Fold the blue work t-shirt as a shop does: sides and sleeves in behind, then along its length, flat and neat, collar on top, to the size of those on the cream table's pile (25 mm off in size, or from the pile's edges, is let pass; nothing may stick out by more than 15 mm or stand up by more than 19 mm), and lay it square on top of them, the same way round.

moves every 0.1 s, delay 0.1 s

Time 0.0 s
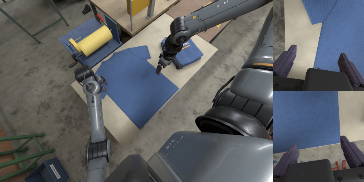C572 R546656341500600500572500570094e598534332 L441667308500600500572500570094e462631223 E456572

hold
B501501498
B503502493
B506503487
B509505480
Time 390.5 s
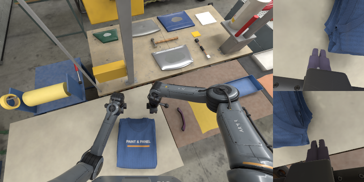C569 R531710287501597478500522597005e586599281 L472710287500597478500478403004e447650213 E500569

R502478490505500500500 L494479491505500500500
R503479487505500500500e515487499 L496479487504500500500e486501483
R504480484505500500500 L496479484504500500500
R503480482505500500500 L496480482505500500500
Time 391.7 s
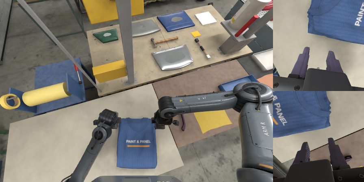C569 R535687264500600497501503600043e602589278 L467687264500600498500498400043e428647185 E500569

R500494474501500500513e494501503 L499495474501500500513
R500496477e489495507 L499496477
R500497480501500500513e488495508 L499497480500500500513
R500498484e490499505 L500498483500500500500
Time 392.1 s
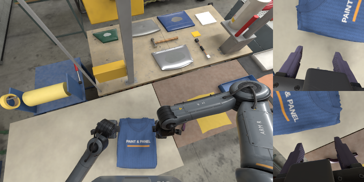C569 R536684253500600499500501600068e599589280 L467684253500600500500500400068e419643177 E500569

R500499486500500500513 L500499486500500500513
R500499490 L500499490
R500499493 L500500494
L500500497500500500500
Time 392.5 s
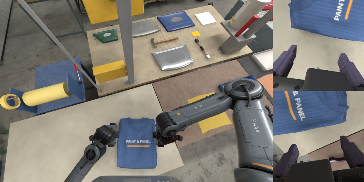C569 R536683246500600500500500600094e596589281 L467683247500600500500500400094e414640174 E500569

hold
hold
R500500497 L500500497
R500500493 L500500492
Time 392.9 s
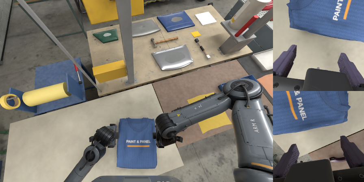C569 R536683246500600500500500600094e595590281 L467683246500600500500500400094e414639173 E500569

R500501487 L500500487
R500501484 L500500485
R500500483 L500500483
R500500483e484501506 L499500483
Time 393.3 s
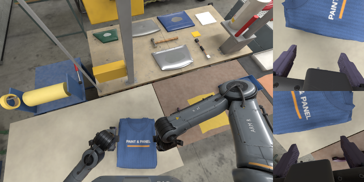C569 R536683241500600500500500600094e593592281 L467683241500600500500500400094e409637171 E500569

R500500483e479496509 L500500484
R500500485e481500506 L500500484
R501500487e488505502 L500500487
R501500490500500500500e492505500 L500500491
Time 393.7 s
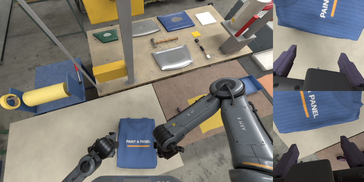C569 R536683234500600500500500600094e585592284 L467683233500600500500500400094e402632170 E500569

Re496502500 L501500495
R500500499 L500500498
hold
hold
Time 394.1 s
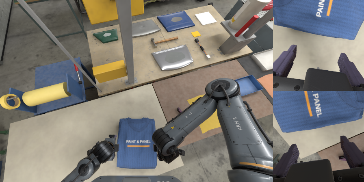C569 R536683231500600500500500600094e583594284 L467683231500600500500500400094e400631170 E500569

R499502497500500500485 L503502498500500500485
R498504493500500500473 L507504496500500500473
R497507488 L510507495
R496510485500500500461 L514510493500500500461
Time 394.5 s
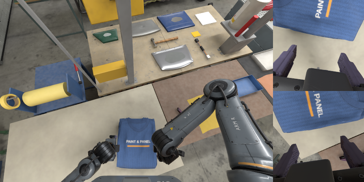C569 R536684229500600500500500600094e581595284 L468684230500600500500500400094e399631171 E500569

R496514482 L517513490
R495516480 L519516489
R495517480 L518518489
R496518482 L517518490
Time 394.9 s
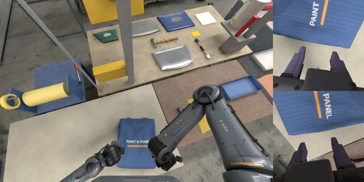C569 R534690222500600500500500600055e574604281 L475690226499600500500500400055e398634179 E500569

R497519484 L515518492
R497520486 L513519493
R497520489 L510520494
R498520492e510514489 L508521496
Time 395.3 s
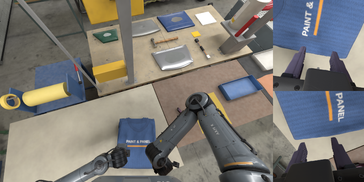C569 R532699214500600500500500600055e571613276 L482698222499600500500500400055e399637187 E500569

R499521496e520515486 L505521497
R500521498e525514485 L503521498
R500522499e524512485 L501523499
R500523500e521510486 L500523500
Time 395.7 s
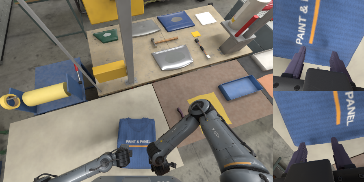C569 R531708212500600500500500600055e577620270 L484708221499600500500500400055e400639192 E500569

R499520500e519509487 L500520500
R499516500e516507488 L500517500
R500512500e512505491 L500513500
R500509500e508503494 L500509501
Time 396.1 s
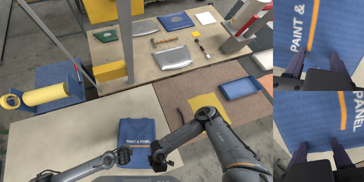C569 R531717212501600500500500600055e585624264 L484717221500600500500500400055e401640195 E500569

Re505501498
R500501500 L500501500
hold
hold
hold
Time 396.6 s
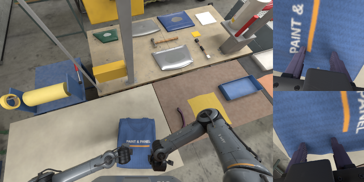C569 R531720212500600500500500600055e587625262 L484720221500600500500500400055e401640195 E500569

hold
R500501500 L500501500
hold
R500501500 L500501500
R500502500 L500501500
L500502500
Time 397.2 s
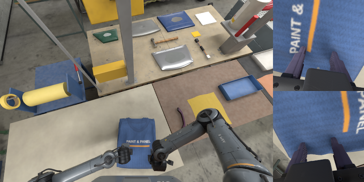C569 R531720212500600500500500600055e587625262 L484720221500600500500500400055e401640195 E500569

hold
R500501500
hold
R500501500 L500501500
R500502500
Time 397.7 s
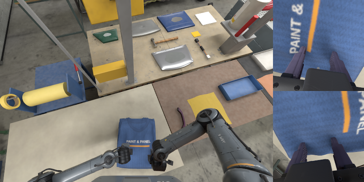C569 R531721212500600500500500600055e587625262 L484720221500600500500500400055e401640195 E500569

L500501500
L500501500
hold
R500501500 L500501500
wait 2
R500498500e505501498 L500499500
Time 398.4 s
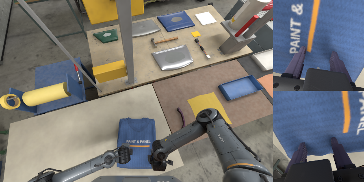C569 R531721212500600500500500600055e587625262 L484721221500600500500500400055e401640195 E500569

R500495500e509502495 L500496500
R500492500e510502494 L500493500
R500490500e509502494 L500490500500499500500
R500487500e507502496 L500488500
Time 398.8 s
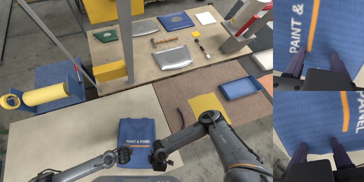C569 R531719212500600500500500600055e590626260 L484719221500600500500500400055e401640195 E500569

R500486501 L500487500
R499487501 L500488500
R497489501500500500500 L498489499
R493491504 L495490497
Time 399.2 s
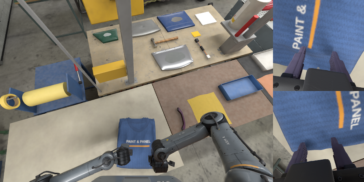C569 R531713212500600500500500600055e592626258 L484713221500600500501500400055e400639193 E500569

R488492508e484500508 L490491494
R484493510e479500510 L486493492
R482496511e481501507 L485495491
R483499511e484501505 L485499490500500499500
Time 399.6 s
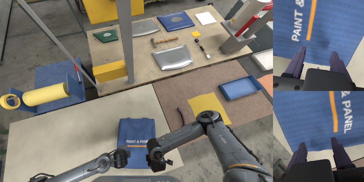C569 R527709215500600500500500600055e586627261 L480709219500600500500500400055e396636192 E500569

R483502511e485501505 L486503490
R483505511e487501504 L486506491
R485507510e489501502 L487508493
R489508507e493501501 L491510495
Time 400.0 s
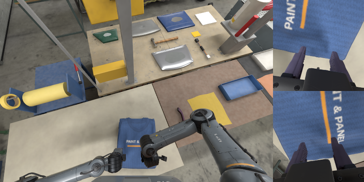C569 R519710220500600500500500600055e579627262 L474710214501600500501500400055e388632194 E500569

R493509504e498502500 L496510497
R497511502e501502498 L500511499
R500513500e503502497 L500513500
R500513500e506504495 L500512499
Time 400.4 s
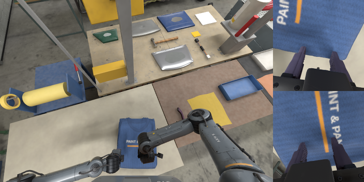C569 R515714222500600500500500600055e577628262 L471715213501600500501500400055e387631197 E500569

R500512500e507505493 L500510499
R500509500 L501508500
R500506500 L501506501
L500503500
